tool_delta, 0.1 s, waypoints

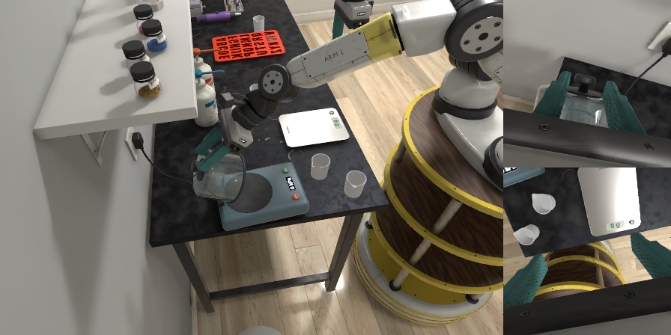R 217 478 789, 0 100 0, -15 0 99, 110. L -151 592 540, -72 67 -16, -22 0 98, 44. Camera 824, -4 76 65, 100 5 0

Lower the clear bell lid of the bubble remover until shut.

R500499500500500500500 L504500506500500500500
